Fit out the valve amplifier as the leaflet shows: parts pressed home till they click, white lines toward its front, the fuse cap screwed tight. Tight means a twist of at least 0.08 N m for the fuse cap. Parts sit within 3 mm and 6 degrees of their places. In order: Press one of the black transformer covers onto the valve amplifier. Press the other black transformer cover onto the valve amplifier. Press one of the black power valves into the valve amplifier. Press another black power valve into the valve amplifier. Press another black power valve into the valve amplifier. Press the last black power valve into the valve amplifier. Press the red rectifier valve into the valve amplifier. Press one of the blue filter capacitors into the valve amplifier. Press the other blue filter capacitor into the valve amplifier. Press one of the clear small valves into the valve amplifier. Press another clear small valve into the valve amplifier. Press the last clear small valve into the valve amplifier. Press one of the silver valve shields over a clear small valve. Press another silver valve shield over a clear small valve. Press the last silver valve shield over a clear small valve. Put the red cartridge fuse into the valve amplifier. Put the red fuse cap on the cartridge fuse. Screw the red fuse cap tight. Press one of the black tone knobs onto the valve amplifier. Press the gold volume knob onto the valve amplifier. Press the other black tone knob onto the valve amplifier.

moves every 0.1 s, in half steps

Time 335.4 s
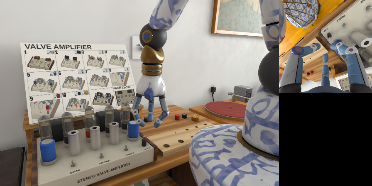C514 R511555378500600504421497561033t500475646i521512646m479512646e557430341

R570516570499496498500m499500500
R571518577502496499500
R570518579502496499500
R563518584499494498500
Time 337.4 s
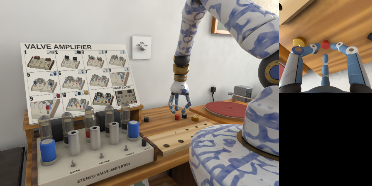C514 R550575456500600500414500551034t500475646i521512646m478512647e554454393

R500502496
R501502497
hold
hold
R501508497
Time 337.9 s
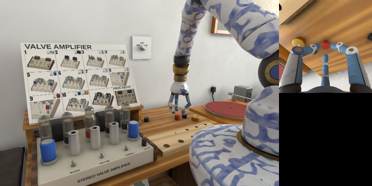C514 R550575456500600500414500551034t500475646i521512646m478512647e554454393

R502518499
R502522499e479542528
R502520499
R501516497
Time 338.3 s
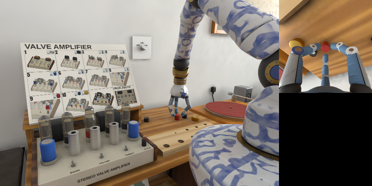C514 R549579456500600500414500551034t500475646i521512646m478512647e553457394

R502514499t500502500i499499500m502499500
R501510497t500504500i497498500m504498500
R501506497m504498500
Rt500504500i497498500m504498500
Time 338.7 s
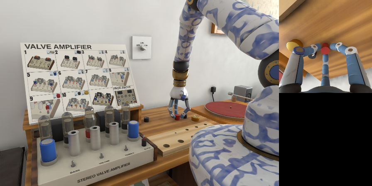C514 R549581456500600500414500551028t500479646i519511646m481511647e553458395

R503502497t500504500i497498500m504498500
Ri497498500m504498500
Rt500499500i500500501m501500500
R501502497t500507497i491495495m510494494
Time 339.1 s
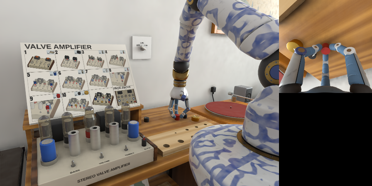C514 R550581456500600500414500551024t500481647i518510647m483510647e553458395

Rt500515493i481489489m520488488
Rt500521489i474485482m525485482
Ri476486484m524486484
R501494497m523486485
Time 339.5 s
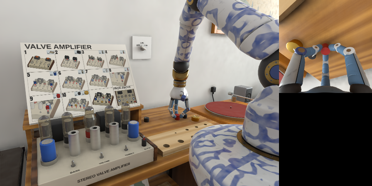C514 R549582456500600500414500551019t500482646i516509645m486508645e553458396

R500486496m522486485
R496476484
R489468472
R479468455
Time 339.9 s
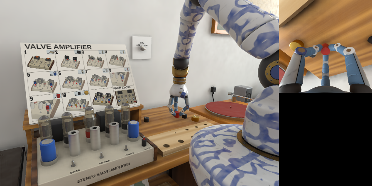C514 R548577453500600500414500551019t500483645i516509645m486509645e552454392

R470472437500498500500
R462474423
R457476416
R454476411
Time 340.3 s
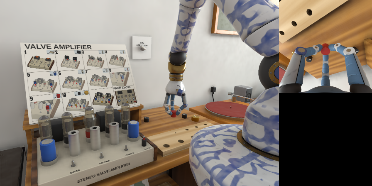C514 R541571440500600501414499550019t500483645i516509645m486509645e550445379

R454474409500498500500
R454474409
R454474409497498499500
R452474410
